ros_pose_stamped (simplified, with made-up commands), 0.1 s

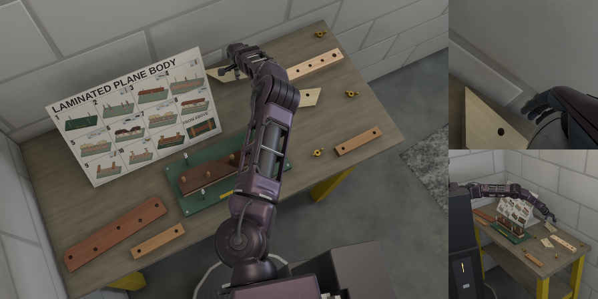R -40 -752 57, 0 0 -100, 7 -100 0, 69, tips 12 -1 105, 18 80 106, 4 80 105, -11 80 102, -24 81 89. Base. Camera 131 -69 1177, -8 -34 -94, -98 18 1
pose: {position: {x: -0.0403, y: -0.7518, z: 0.0575}, orientation: {x: 0.999, y: 0.033, z: 0.000, w: 0.001}}
gripper: {position: 0.0687}
thumb: {thumb_x: 0.0121, thumb_y: -0.0014, thumb_z: 0.1050}
index: {index_x: 0.0178, index_y: 0.0797, index_z: 0.1055}
middle: {middle_x: 0.0038, middle_y: 0.0800, middle_z: 0.1051}
ring: {ring_x: -0.0109, ring_y: 0.0800, ring_z: 0.1024}
little: {little_x: -0.0236, little_y: 0.0811, little_z: 0.0892}
base: {forward: 0.0000, left: 0.0000, turn_left: 0.000}

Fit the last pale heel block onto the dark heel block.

pose: {position: {x: -0.0401, y: -0.7529, z: 0.0453}, orientation: {x: 0.999, y: 0.033, z: 0.000, w: 0.000}}
gripper: {position: 0.0684}
thumb: {thumb_x: 0.0122, thumb_y: -0.0013, thumb_z: 0.1050}
index: {index_x: 0.0177, index_y: 0.0799, index_z: 0.1055}
middle: {middle_x: 0.0039, middle_y: 0.0802, middle_z: 0.1053}
ring: {ring_x: -0.0109, ring_y: 0.0798, ring_z: 0.1024}
little: {little_x: -0.0235, little_y: 0.0815, little_z: 0.0899}
base: {forward: -0.0001, left: -0.0001, turn_left: 0.000}
